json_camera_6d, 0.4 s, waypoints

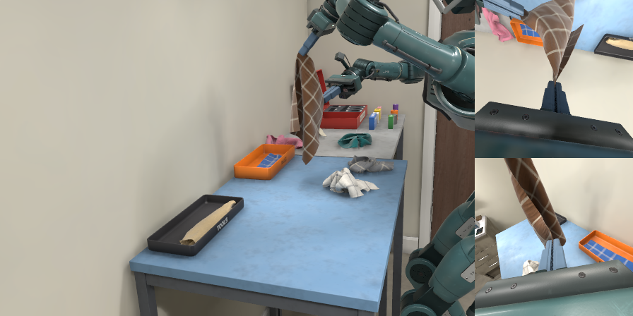R 280 -191 1462, -72 54 -43, -60 -18 78, 2. L 194 -312 1324, -50 66 56, -50 32 -81, 2. Base. Camera 499, -7 -96 -28
{"right": {"position": [0.280, -0.191, 1.462], "rotation": [-0.347, -0.820, -0.456, -0.603, -0.178, 0.778], "gripper": 0.002}, "left": {"position": [0.194, -0.312, 1.324], "rotation": [0.713, 0.681, -0.168, -0.495, 0.319, -0.808], "gripper": 0.002}, "base": [0.000, 0.000, 0.000]}

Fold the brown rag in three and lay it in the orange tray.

{"right": {"position": [0.283, -0.211, 1.475], "rotation": [-0.453, -0.723, -0.522, -0.603, -0.183, 0.776], "gripper": 0.000}, "left": {"position": [0.192, -0.306, 1.322], "rotation": [0.869, 0.491, -0.064, -0.263, 0.347, -0.900], "gripper": 0.000}, "base": [0.000, 0.000, 0.000]}
